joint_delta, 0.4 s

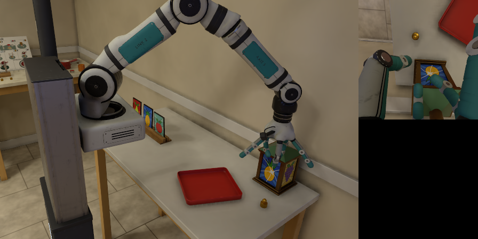R joints 31 42 90 -1 47 -77, 572 -303 1052, 0 -1 -100, 68 73 -1, 45, tips 0 -31 146, 113 -37 129, 18 25 146, -18 25 147, -112 -37 129. Torso joints 845. Base. Camera -176 -884 1591, 47 78 -42, 87 -50 4

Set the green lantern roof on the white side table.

R446511399505593593499t500500500i499500500m500500500r500500500l500500500 B500500500
